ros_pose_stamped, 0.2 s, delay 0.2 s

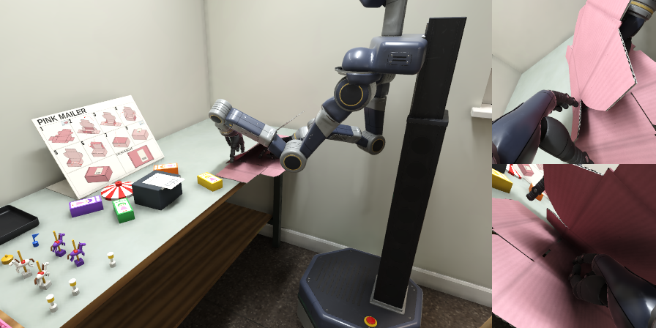R 420 26 770, 30 4 -95, 95 8 30, 0, tips 32 78 95, 30 109 121, 6 40 64, -10 38 59, -22 37 55. L 524 166 836, 0 -2 -100, -25 97 -2, 96, tips 15 12 123, 29 -95 127, 4 -106 126, -13 -107 122, -28 -104 102. Base. Camera -109 1184 1324, 46 -79 -41, -87 -49 -2
right_pose: {position: {x: 0.4195, y: 0.0257, z: 0.7703}, orientation: {x: 0.667, y: 0.729, z: 0.117, w: 0.099}}
right_gripper: {position: 0.0000}
right_thumb: {thumb_x: 0.0325, thumb_y: 0.0778, thumb_z: 0.0948}
right_index: {index_x: 0.0297, index_y: 0.1094, index_z: 0.1214}
right_middle: {middle_x: 0.0057, middle_y: 0.0401, middle_z: 0.0642}
right_ring: {ring_x: -0.0101, ring_y: 0.0378, ring_z: 0.0586}
right_little: {little_x: -0.0219, little_y: 0.0372, little_z: 0.0546}
left_pose: {position: {x: 0.5240, y: 0.1658, z: 0.8359}, orientation: {x: -0.127, y: 0.992, z: -0.008, w: 0.001}}
left_gripper: {position: 0.0960}
left_thumb: {thumb_x: 0.0148, thumb_y: 0.0118, thumb_z: 0.1231}
left_index: {index_x: 0.0294, index_y: -0.0947, index_z: 0.1267}
left_middle: {middle_x: 0.0036, middle_y: -0.1060, middle_z: 0.1255}
left_ring: {ring_x: -0.0125, ring_y: -0.1069, ring_z: 0.1217}
left_little: {little_x: -0.0278, little_y: -0.1039, little_z: 0.1025}
base: {forward: 0.0000, left: 0.0000, turn_left: 0.000}

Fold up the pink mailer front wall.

right_pose: {position: {x: 0.4182, y: 0.0269, z: 0.7647}, orientation: {x: 0.668, y: 0.731, z: 0.102, w: 0.092}}
right_thumb: {thumb_x: 0.0326, thumb_y: 0.0778, thumb_z: 0.0951}
right_index: {index_x: 0.0267, index_y: 0.0894, index_z: 0.1264}
right_middle: {middle_x: 0.0059, middle_y: 0.0399, middle_z: 0.0647}
right_ring: {ring_x: -0.0103, ring_y: 0.0380, ring_z: 0.0588}
right_little: {little_x: -0.0222, little_y: 0.0373, little_z: 0.0554}
left_pose: {position: {x: 0.5780, y: 0.2335, z: 0.8451}, orientation: {x: -0.124, y: 0.992, z: -0.001, w: 0.000}}
left_gripper: {position: 0.0926}
left_thumb: {thumb_x: 0.0148, thumb_y: 0.0118, thumb_z: 0.1233}
left_index: {index_x: 0.0258, index_y: -0.0918, index_z: 0.1277}
left_middle: {middle_x: 0.0036, middle_y: -0.1059, middle_z: 0.1256}
left_ring: {ring_x: -0.0125, ring_y: -0.1065, ring_z: 0.1217}
left_little: {little_x: -0.0279, little_y: -0.1045, little_z: 0.1024}
